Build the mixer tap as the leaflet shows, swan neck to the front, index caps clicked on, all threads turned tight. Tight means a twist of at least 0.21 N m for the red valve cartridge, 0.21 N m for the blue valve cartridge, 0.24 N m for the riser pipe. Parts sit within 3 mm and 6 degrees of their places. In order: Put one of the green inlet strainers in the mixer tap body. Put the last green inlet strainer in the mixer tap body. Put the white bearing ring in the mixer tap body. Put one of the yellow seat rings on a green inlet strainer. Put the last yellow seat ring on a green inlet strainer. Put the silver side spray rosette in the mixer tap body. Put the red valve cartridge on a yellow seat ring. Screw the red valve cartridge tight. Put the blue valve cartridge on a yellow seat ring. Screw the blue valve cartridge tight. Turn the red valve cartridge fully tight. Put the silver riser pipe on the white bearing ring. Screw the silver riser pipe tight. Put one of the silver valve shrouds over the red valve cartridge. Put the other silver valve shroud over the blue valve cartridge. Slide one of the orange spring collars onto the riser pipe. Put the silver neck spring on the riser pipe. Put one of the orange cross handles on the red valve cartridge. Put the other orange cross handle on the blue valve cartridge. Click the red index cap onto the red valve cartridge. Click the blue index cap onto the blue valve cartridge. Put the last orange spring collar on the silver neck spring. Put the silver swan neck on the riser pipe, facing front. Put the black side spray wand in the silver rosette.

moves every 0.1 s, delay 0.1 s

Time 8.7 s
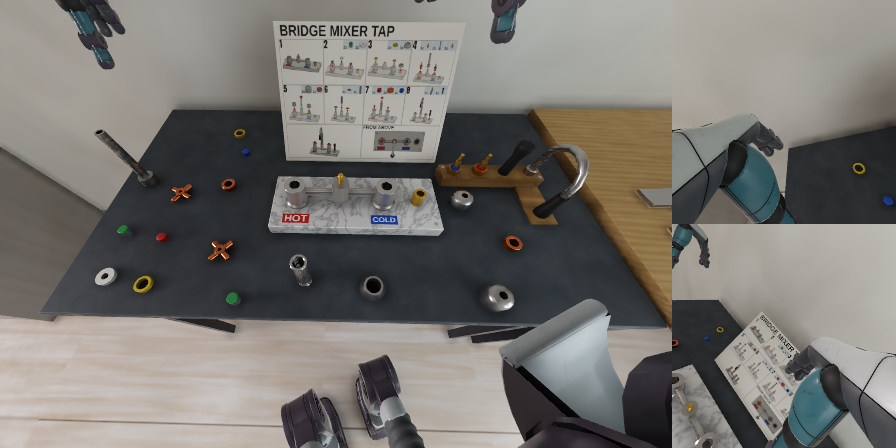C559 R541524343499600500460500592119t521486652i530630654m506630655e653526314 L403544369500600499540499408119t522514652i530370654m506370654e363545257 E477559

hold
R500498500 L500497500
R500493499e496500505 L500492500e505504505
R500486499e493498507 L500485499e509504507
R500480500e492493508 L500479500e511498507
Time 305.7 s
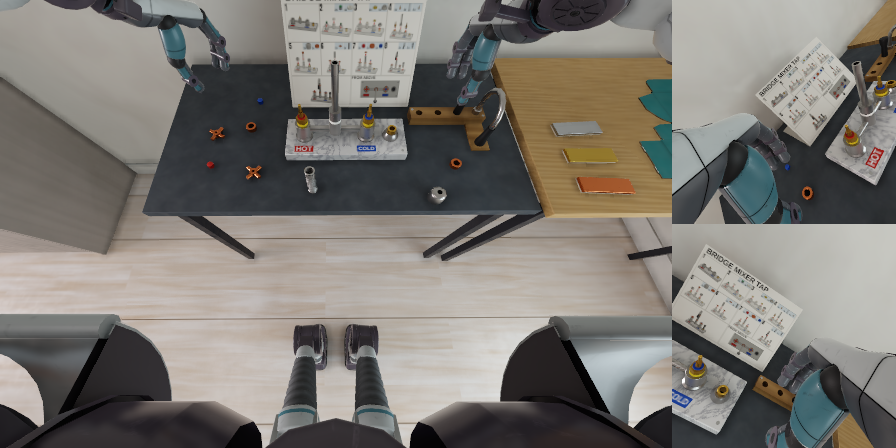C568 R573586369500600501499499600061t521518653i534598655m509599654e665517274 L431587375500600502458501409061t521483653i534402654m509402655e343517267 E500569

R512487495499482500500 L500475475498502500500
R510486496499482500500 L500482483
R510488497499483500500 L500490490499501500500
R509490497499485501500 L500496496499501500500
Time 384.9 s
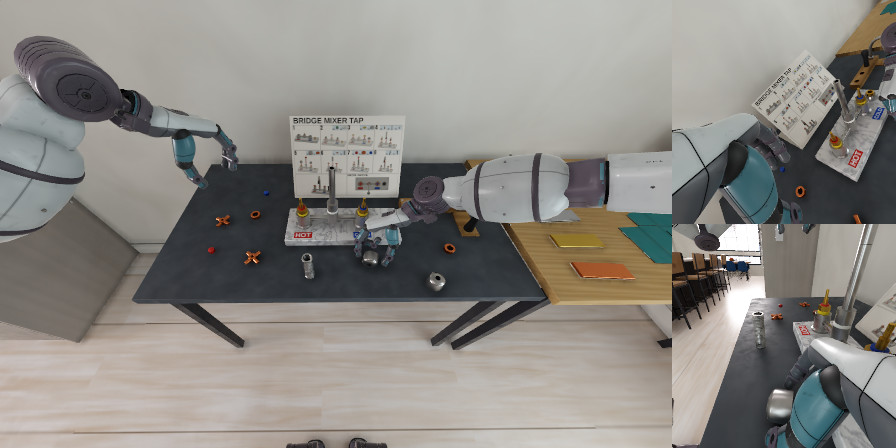C549 R531649345483587454406500535040t521517653i521599655m509554592e640543305 L431584359500600500456500410061t521483653i534402654m509402655e351581261 E500550

R500481500e502486498
R500478501e502484498
R500479500
R500485500
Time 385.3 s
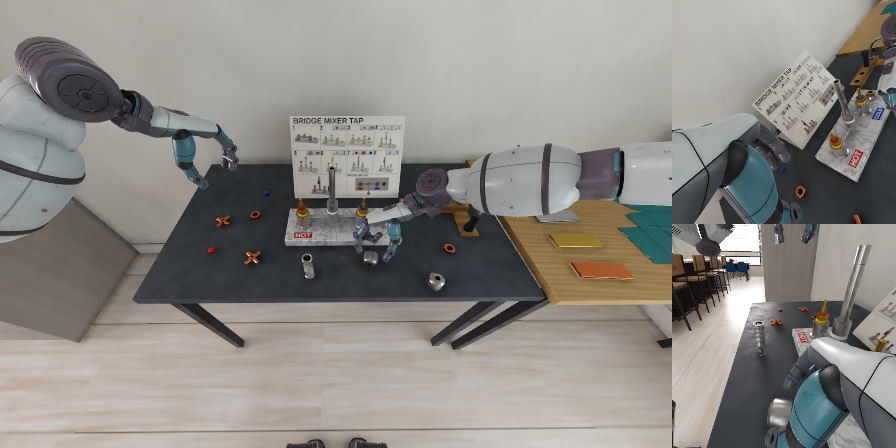C549 R531642345483587454406500535040t521517653i521599655m509554593e641538304 L431584360500600500456500410061t521483653i534402654m509402655e351581261 E500550

R500490500
R500495500
hold
hold
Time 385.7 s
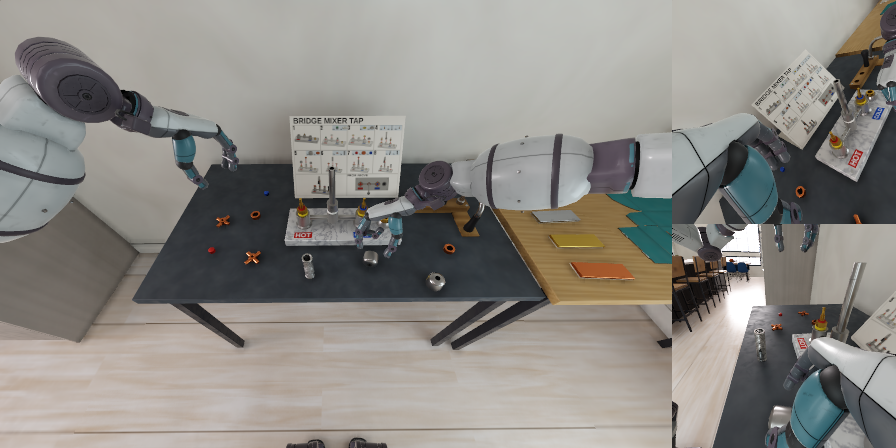C549 R531638345483587454406500535040t521517653i521599655m509554593e642535303 L431584359500600500456500410061t521483653i534402654m509402655e351581261 E500550

hold
R500496500
R500490500
R502481500500501500500
R506473499501502500500
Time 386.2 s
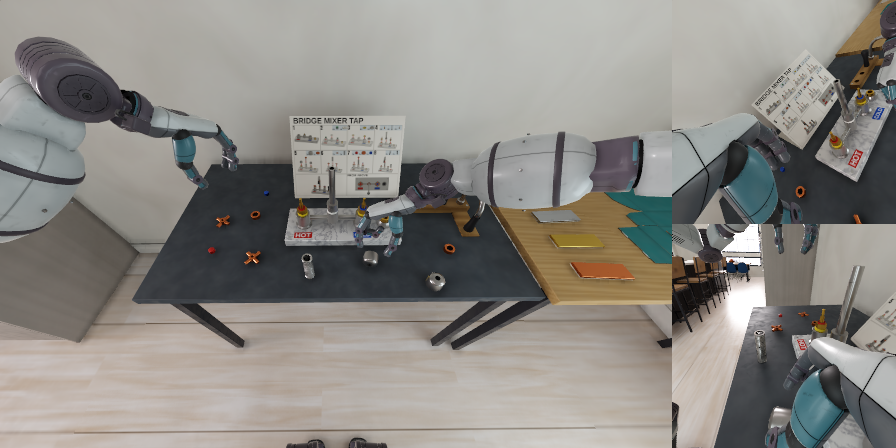C549 R531636345483587454406500535040t521517653i521599655m509554593e642534303 L431584359500600500456500410061t521483653i534402654m509402655e351581261 E500550

R516466498504506498500
R526464496506510497500
R534467494507513496500
R537473493507515496500
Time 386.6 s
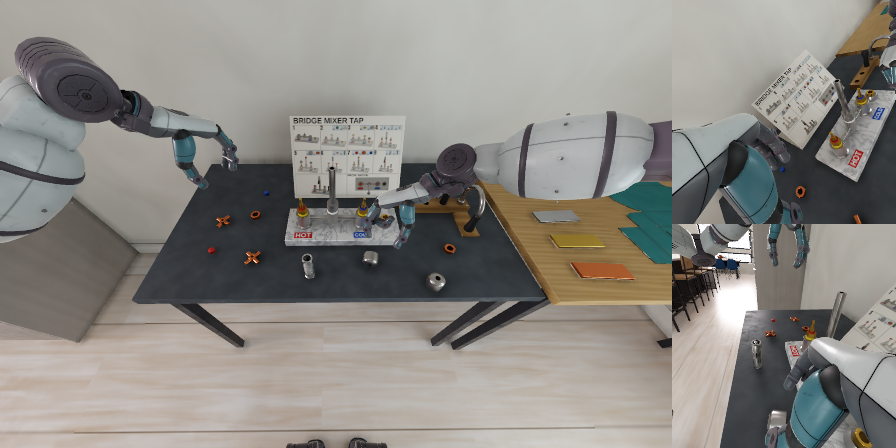C549 R538623344481590460410500543039t521517653i521599655m509554593e650524293 L431584359500600500456500410061t521483653i534402654m509402655e351581260 E500550

R538476494507515495500
R536479495507514494500e519471456
R530482496506512495500
R523485497504509495500
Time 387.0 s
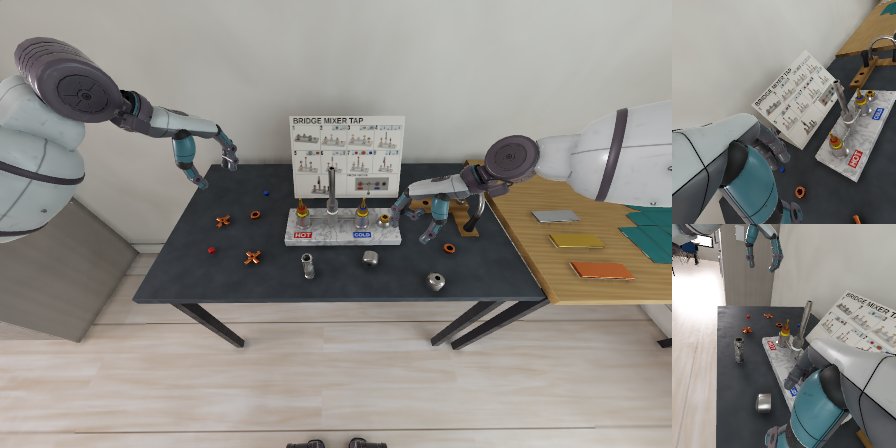C549 R553612343479594475422500562039t521517653i521599655m509554593e661513274 L431584359500600500456500410061t521483653i534402654m509402655e350581261 E500550

R516489498503506496500
R510494499502504497500
R505498500
hold
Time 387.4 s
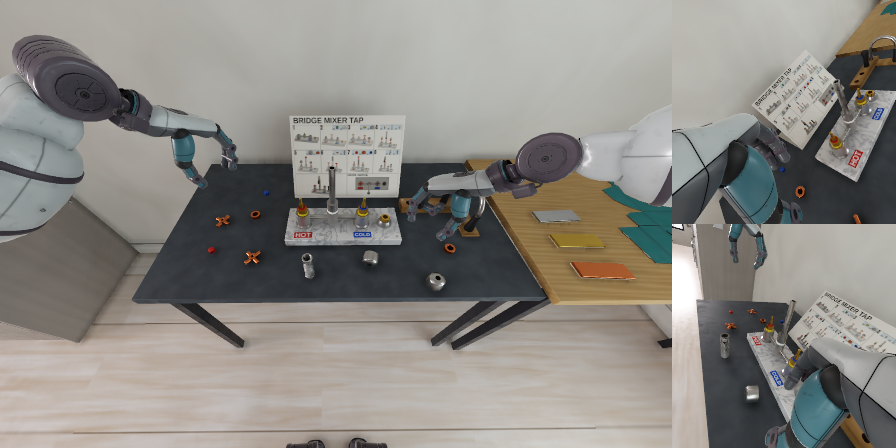C549 R561607342481597482429499570039t521517653i521599655m509554593e665508264 L431584359500600500456500410061t521483653i534402654m509402655e351581261 E500550

hold
hold
hold
hold
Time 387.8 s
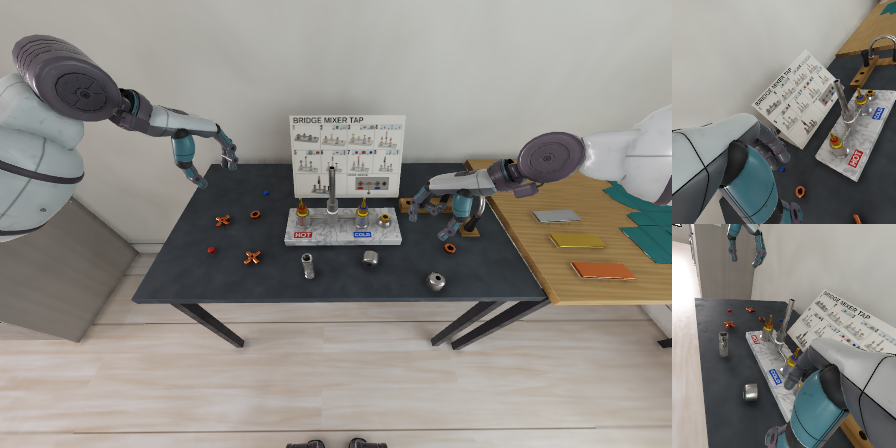C549 R561607342482597482429500570039t521517653i521599655m509554593e665507264 L431584359500600500456500410061t521483653i534402654m509402655e351581261 E500550

R501500500
R503499500
R505499501500501499500
R506498501
R507498501501501499500e501495495
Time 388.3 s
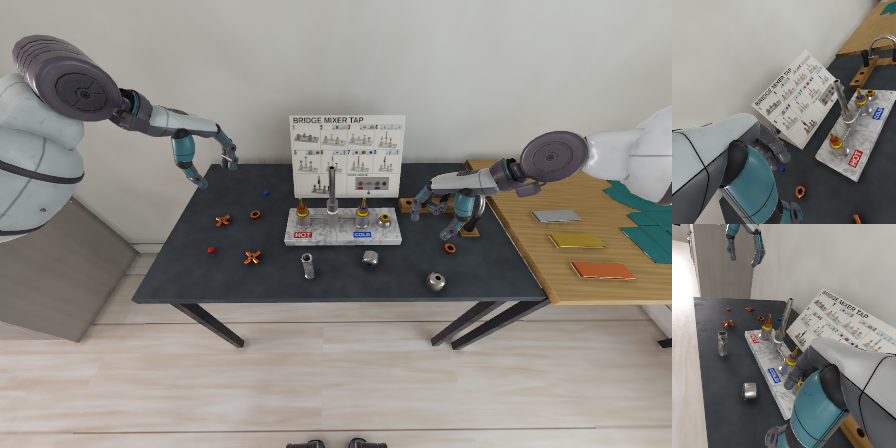C549 R563607342482597482429500571039t521517653i521599655m509554593e665507263 L431584359500600500456500410061t521483653i534402654m509402655e351581261 E500550

R508498501501501499500
R509497501501501499500
R512497501501501498500e502497492
R513496501501501498500e502495491
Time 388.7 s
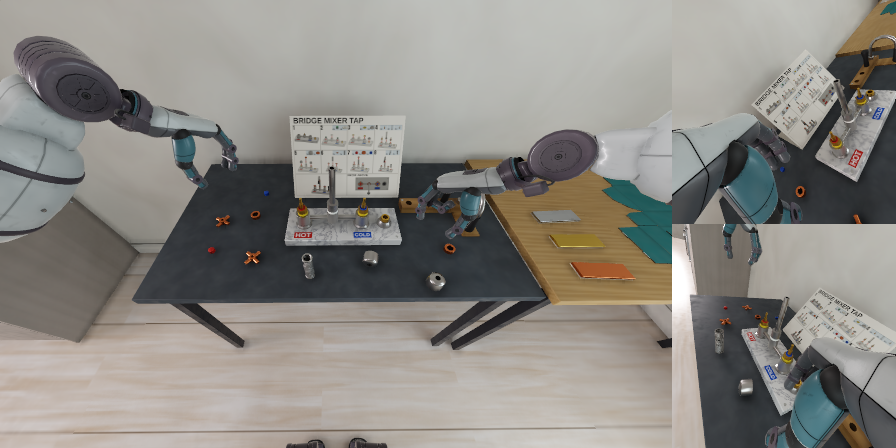C549 R566606343483597484430500572039t521517653i521599655m509554593e666507261 L431584359500600500456500410061t521483653i534402654m509402655e351581261 E500550

R513496501501502498500e502495491
R514496501501502498500e503496489
R516495501501502498500e503497488
R517496501501502498500e503498488
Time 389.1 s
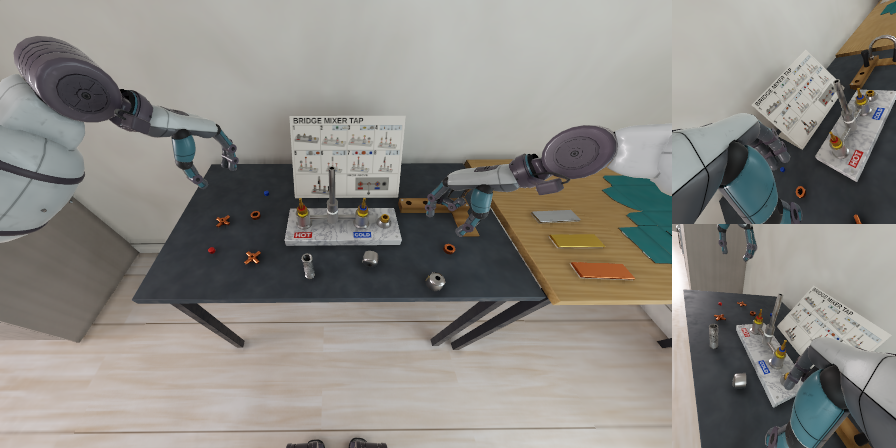C549 R572604344485598486432501574039t521517653i521599655m509554593e667505256 L431584359500600500456500410061t521483653i534402654m509402655e351581261 E500550

R517495501501502498500e503497488
R518495500501503497500e503497487
R519495500501503497500e504498485
R519495499501503498500e503499486
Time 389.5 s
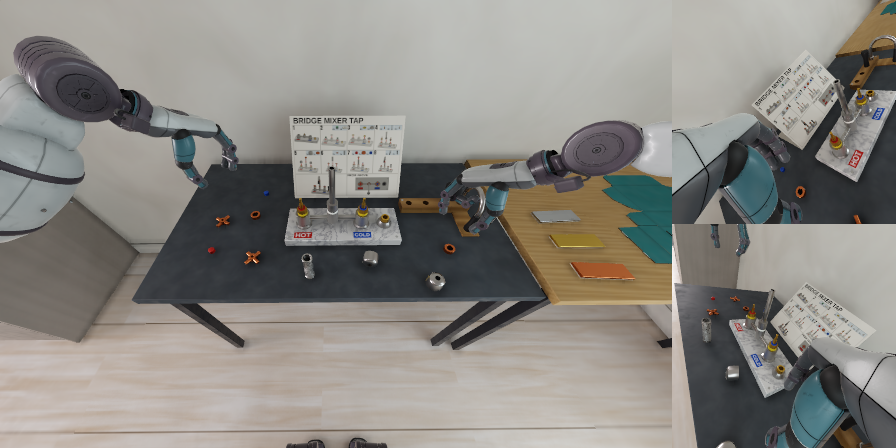C549 R580602344488599488435501576039t521517653i521599655m509554593e669505251 L431584359500600500456500410061t521483653i534402654m509402655e351581261 E500550

R519494500501502498500e503499486
R519494499501502498500e503501486
R519496499501503498500e504501484
R519495499501503498500e503501485
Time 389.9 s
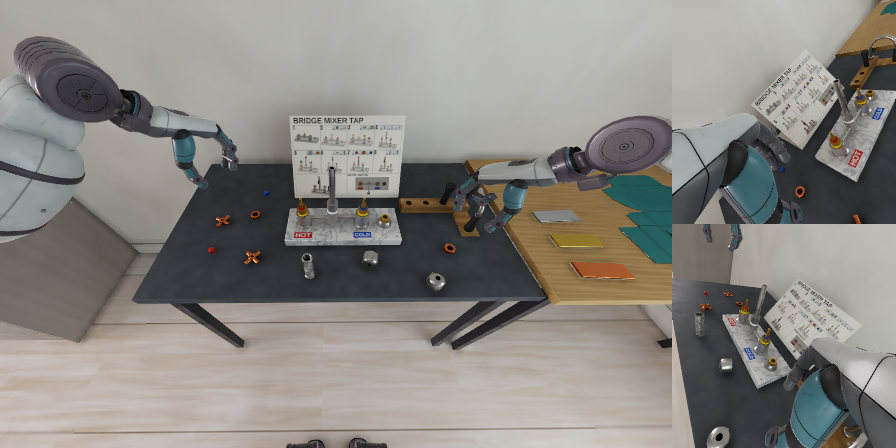C549 R587600344489599490438501578039t521517653i521599655m509554593e671505244 L431584359500600500456500410061t521483653i534402654m509402655e351581261 E500550

R519496498501503498500
R518496498501503498500
R518496498501503498500
R517497498501503498500
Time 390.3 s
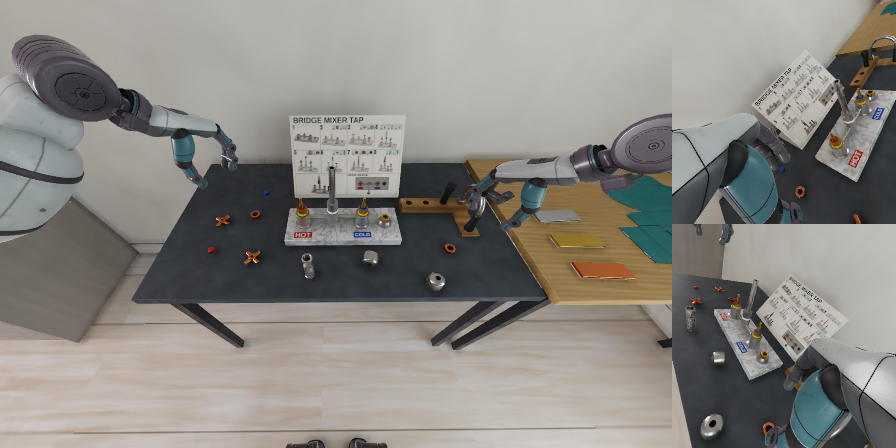C549 R596598344491599493442501581039t521517653i521599655m509554593e673507237 L431584359500600500456500410061t521483653i534402654m509402655e351581261 E500550

R516498498
R515498498501502499500e503506488
R515498498501502499500e503507487
R513499497501502499500e503509488
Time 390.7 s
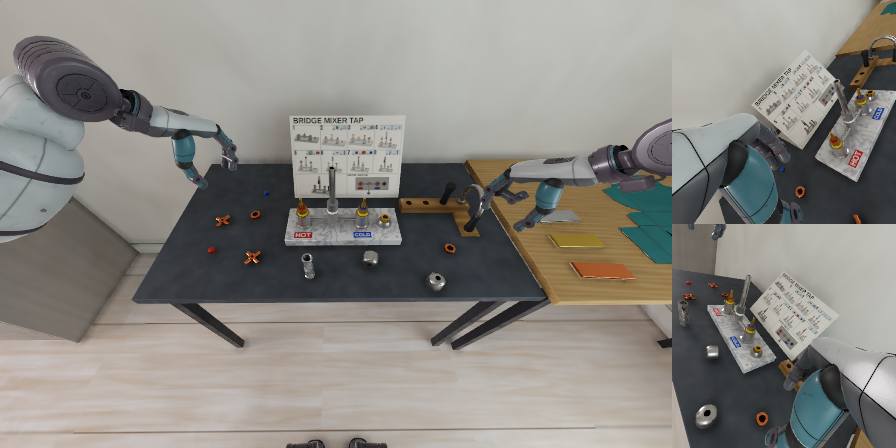C549 R602597343492600494444501583039t521517653i521599655m509554593e675510231 L431584359500600500456500410061t521483653i534402654m509402655e351581261 E500550

R512500497500502499500e503512490
R511499499500502499500e503511491
R510501499500502499500e503512491
R508501499e503513492
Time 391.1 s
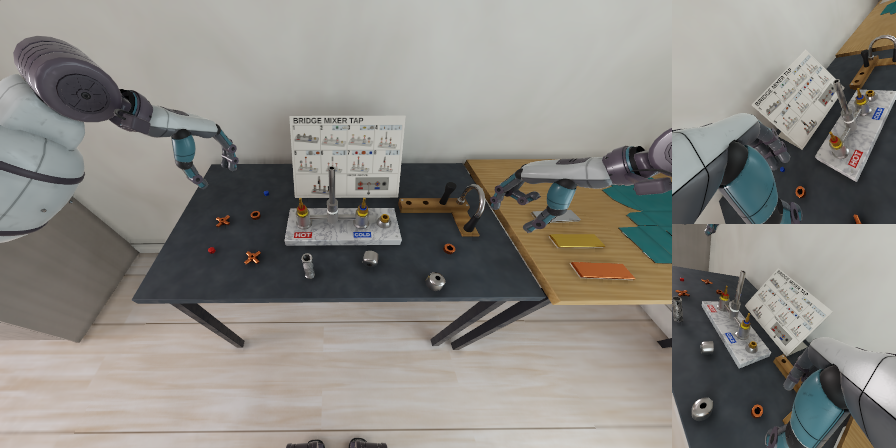C549 R608597342493600495447500585039t521517653i521599655m509554593e676515226 L431584359500600500456500410061t521483653i534402654m509402655e351581261 E500550

R507500499501501499500e503512491
R506501500501501500500e503514493
R504501500e503515494
R503502501e502514498
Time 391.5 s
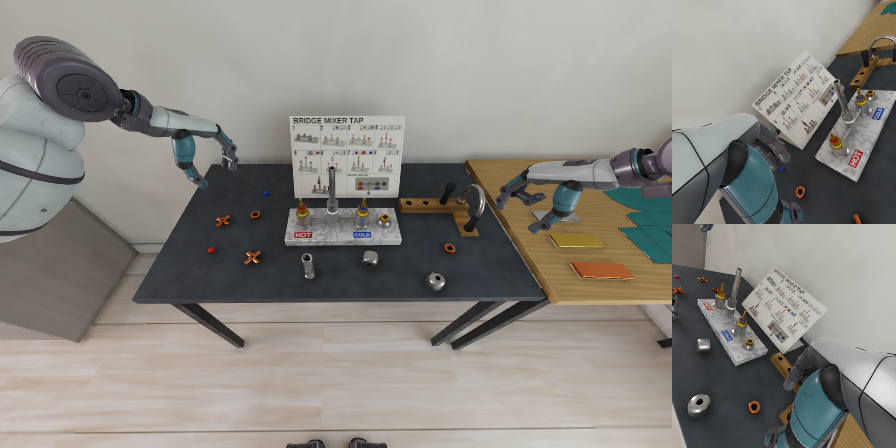C549 R611597342493600497448499586039t521517653i521599655m509554593e677520223 L431584359500600500456500410061t521483653i534402654m509402655e351581261 E500550

R502502501500500499500e502514498
R502502502e502513498
R501501502501500499500e501513500
R499502502e501513501
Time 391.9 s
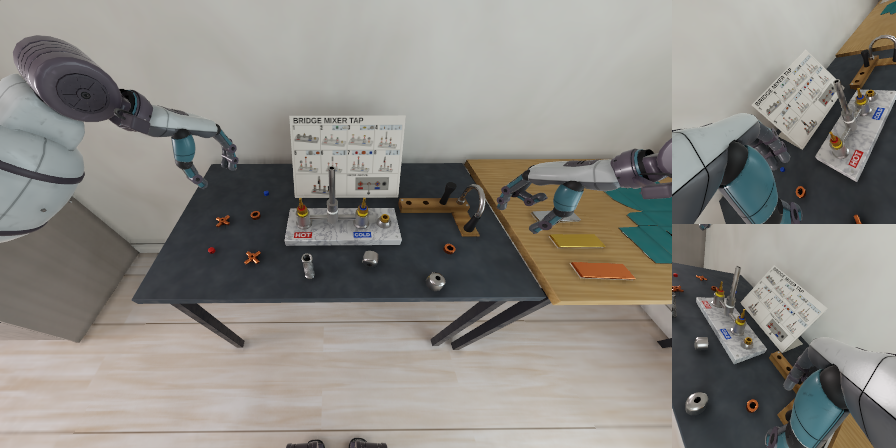C549 R612598343494600497448499586039t521517653i521599655m509554593e678526222 L431584359500600500456500410061t521483653i534402654m509402655e351581261 E500550

R499500503e501513502
R499502503500499500500e501513503
R498500504501499500500e501511502
R497502504501499499500
